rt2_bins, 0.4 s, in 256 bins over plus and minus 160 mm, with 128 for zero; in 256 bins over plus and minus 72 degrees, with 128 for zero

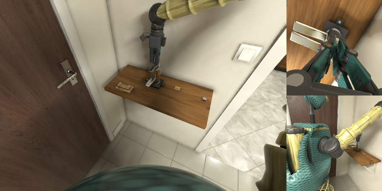R 791 -118 174, 0 1 -100, 92 -39 0, 6. Base. Head -4 47. Camera 128 -6 587, 68 -5 -73, -7 -100 0

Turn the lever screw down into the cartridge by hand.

0 134 121 128 127 127 44 254 128 128 128 128 128
